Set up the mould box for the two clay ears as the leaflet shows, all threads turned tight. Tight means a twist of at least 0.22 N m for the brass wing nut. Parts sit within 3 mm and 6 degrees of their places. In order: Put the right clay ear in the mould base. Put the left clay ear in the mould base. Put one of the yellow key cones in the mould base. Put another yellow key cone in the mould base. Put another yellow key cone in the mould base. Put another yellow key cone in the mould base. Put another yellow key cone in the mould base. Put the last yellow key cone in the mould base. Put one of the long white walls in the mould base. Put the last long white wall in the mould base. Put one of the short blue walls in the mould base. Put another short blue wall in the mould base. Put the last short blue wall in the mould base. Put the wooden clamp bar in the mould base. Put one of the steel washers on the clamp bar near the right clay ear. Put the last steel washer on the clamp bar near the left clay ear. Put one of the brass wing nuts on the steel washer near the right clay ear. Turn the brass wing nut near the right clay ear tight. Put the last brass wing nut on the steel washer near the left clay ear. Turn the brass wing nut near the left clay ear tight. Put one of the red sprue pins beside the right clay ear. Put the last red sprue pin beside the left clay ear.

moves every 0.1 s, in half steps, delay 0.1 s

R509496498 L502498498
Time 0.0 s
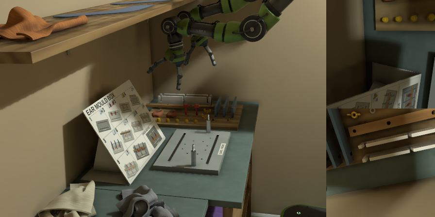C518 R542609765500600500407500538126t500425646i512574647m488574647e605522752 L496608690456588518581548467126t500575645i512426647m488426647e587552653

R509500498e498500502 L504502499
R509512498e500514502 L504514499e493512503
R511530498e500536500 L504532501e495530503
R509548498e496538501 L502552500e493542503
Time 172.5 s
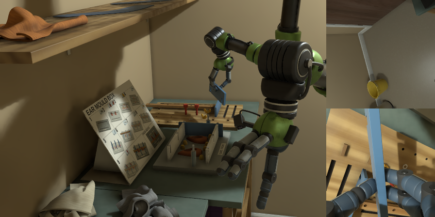C518 R555625701475597503407477472003t500489644i512509646m488509646e611576634 L530589412448569450550572548126t500575645i512426647m488426647e611560489

R449500384496452497500
R449500384496450497500
R451498385496450497500t500523488i500481490m500480490
R451500385496450497500
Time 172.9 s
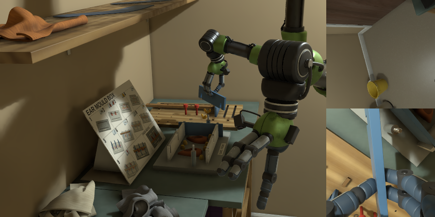C518 R546625681477597495418478448003t500489644i512509646m488509646e616576630 L530589412448569450550572548126t500575645i512426647m488426647e611560489

R451498385496452497500
R449500384496452497500
R449500384496452499500
R447502386498450500500
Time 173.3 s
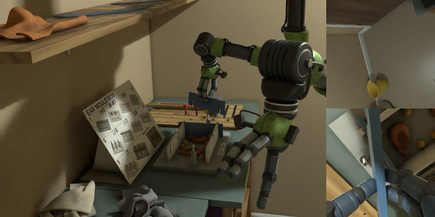C518 R538625662482598488435479427003t500489644i512509646m488509646e618576630 L530589412448569450550572548126t500575645i512426647m488426647e611560489

R447506386498450500500
R447512386498452498500
R450526388497454495500
R451538395497456495500
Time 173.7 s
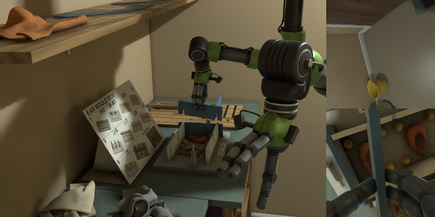C518 R529627642487598484457480412003t500489644i512509646m488509646e615576631 L530589412448569450550572548126t500575645i512426647m488426647e611560489

R465548420497466495500
R477546451499480494500
R492534480499490496500
hold
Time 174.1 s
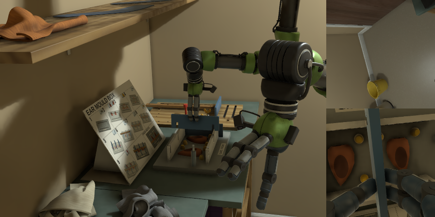C518 R523634630494598481473481406003t500489644i512509646m488509646e609576631 L530589412448569450550572548126t500575645i512426647m488426647e611560489

R502506500
hold
hold
hold
R500500502
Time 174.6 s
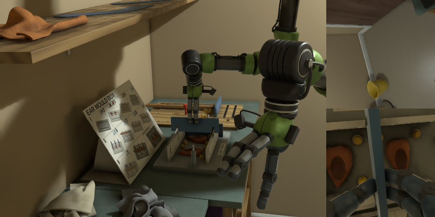C518 R523636629495598481474480405003t500489644i512509646m488509646e608576630 L530589412448569450550572548126t500575645i512426647m488426647e611560489

R498504502502502498500
R498508502504502499500
R500512502
R500512502
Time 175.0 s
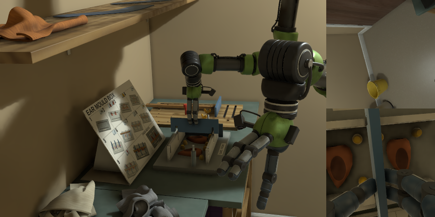C518 R522637629495598482473482405003t500489644i512509646m488509646e607576630 L530589412448569450550572548126t500575645i512426647m488426647e611560489

R502512500
R502512500
R502514500
R502514502
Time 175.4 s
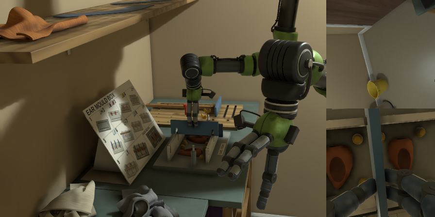C518 R522639629495598483473482405003t500489644i512509646m488509646e606576630 L530589412448569450550572548126t500575645i512426647m488426647e611560489

R500514502
R502514502
R502514502
R502512500
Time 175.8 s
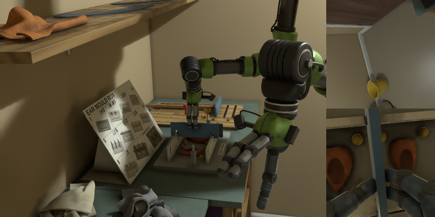C518 R522642629495598483473482405003t500489644i512509646m488509646e606576630 L530589412448569450550572548126t500575645i512426647m488426647e611560489

R502512500
R502512500
R502514502
R502514502
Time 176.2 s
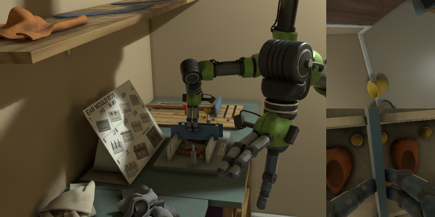C518 R522644629495598483473482405003t500489644i512509646m488509646e606576630 L530589412448569450550572548126t500575645i512426647m488426647e611560489

R502514502
R502514500
R502512500
R502512500
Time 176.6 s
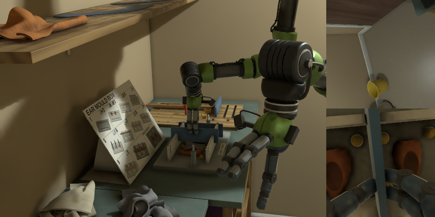C518 R522647629495598483473482405003t500489644i512509646m488509646e606576630 L530589412448569450550572548126t500575645i512426647m488426647e611560489

R502512502
R502514502
R502514502
R502514502t500522489i500480490m500479489
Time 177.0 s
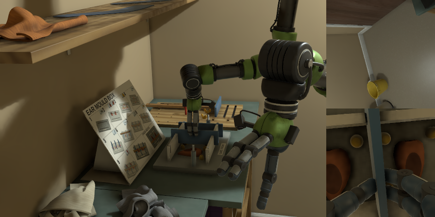C518 R522649629495598483473482405003t500489644i512509646m488509646e605576630 L530589412448569450550572548126t500575645i512426647m488426647e611560489

R502514500
R502514500
R502512500
R502510502
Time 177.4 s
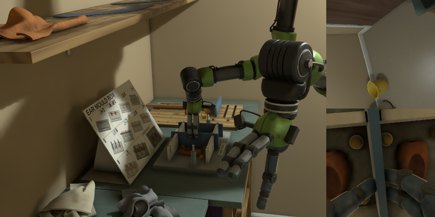C518 R522652629495598483473482405003t500489644i512508646m488508646e605576630 L530589412448569450550572548126t500575645i512426647m488426647e611560489

R502506502
hold
hold
Rt500519491i500483492m500482491
Rt500508497i500493497m500492497
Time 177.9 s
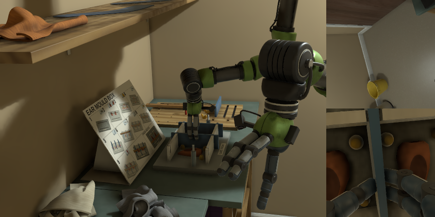C518 R522653629495598483473482405004t500488644i512509646m488509646e605576630 L530589412448569450550572548126t500575645i512426647m488426647e611560489

Rt500499500i500501500m500501500
Rt500498500i500502500m500502500
Rt500497500i500503500m500503500
Rt500497500i500503500m500503500
hold
Rt500499500i500503500m500504500
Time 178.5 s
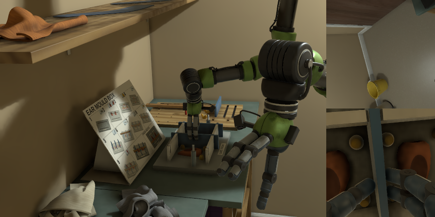C518 R522653629495598483473482405011t500485644i512512646m488512646e604576630 L530589412448569450550572548126t500575645i512426647m488426647e611560489

Ri500503500
R502484500t500499501i500503500
R502462502
R507434516500506500500t500499501m500501500
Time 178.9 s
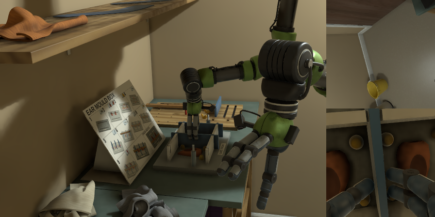C518 R522652629495598483473482405015t500483645i512516646m488516646e605576630 L530589412448569450550572548126t500575645i512426647m488426647e611560489

R513414537500514502500
R526416566500526502500
R535430592501536504500
R543454612501542504500
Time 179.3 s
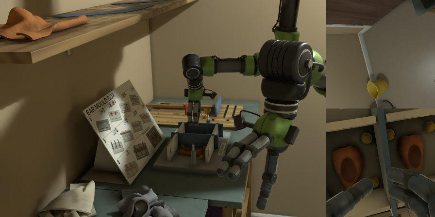C518 R525639636493598483465482408017t500483646i512516646m488516647e608576631 L530589412448569450550572548126t500575645i512426647m488426647e611560490

R544470621503546505500
R545484623504548503500
R543492623504548503500
R546498621504548503500
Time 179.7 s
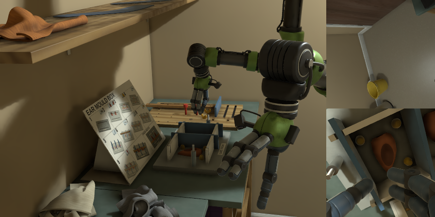C518 R532634655486598487443481420017t500483646i512516646m488516647e614576631 L530589412448569450550572548126t500575645i512426647m488426647e611560489

R546500621505548505500
R546500621506548503500
R545500623506548503500
R543500623506548503500
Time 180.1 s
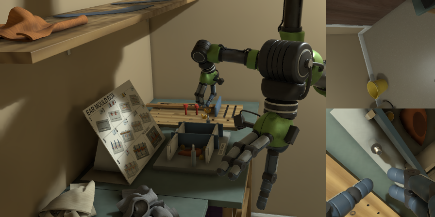C518 R539634675481598493424481438017t500483646i512516646m488516647e614576631 L530589412448569450550572548126t500575645i512426647m488426647e611560489

R545500623506548503500
R543500623506548501500
R543500623506548501500
R544500621506548501500
